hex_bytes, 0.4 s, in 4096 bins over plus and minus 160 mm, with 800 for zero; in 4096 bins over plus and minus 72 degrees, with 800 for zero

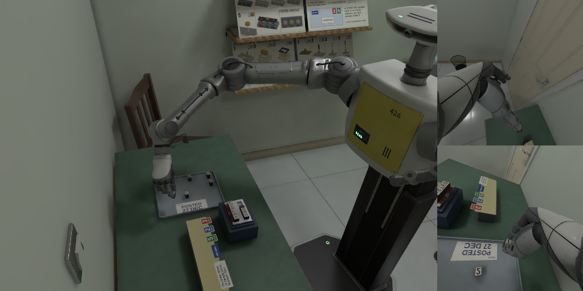R -171 842 820, 18 98 -2, -15 0 -99, 4, tips 16 35 134, 17 63 135, 7 48 69, -11 46 61. L 292 356 303, -75 66 3, -20 -27 94, 104, tips 9 10 133, 25 -112 135, 6 -113 135, -11 -113 131. Base. Camera 939, 0 61 80, 100 0 0

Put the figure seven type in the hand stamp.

B4085573B8BB7F0484FEB80080C8018008008008008008008008008008007FB801800800800000800800800800800800800800800800800800800800800
